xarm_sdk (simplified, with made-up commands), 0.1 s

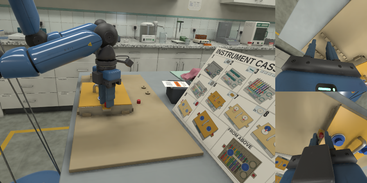R 438 -138 72, 1 0 -100, -54 84 0, 26. L 446 340 70, 0 0 -100, 58 -82 0, 35. Base. Camera 395 -731 355, 23 90 -38, 97 -23 6
right.set_servo_cartesian([438.4, -138.5, 71.7, -179.8, 0.4, -147.4])
right.set_gripper_position(233)
left.set_servo_cartesian([446.0, 340.1, 69.8, 180.0, -0.3, 35.4])
left.set_gripper_position(321)
base.move(0.0, 0.0, 0.0)

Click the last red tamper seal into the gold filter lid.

right.set_servo_cartesian([437.6, -138.3, 74.4, -179.9, 0.3, -147.4])
left.set_servo_cartesian([446.1, 340.1, 69.4, 180.0, -0.3, 35.4])
base.move(0.1, -0.1, 0.0)
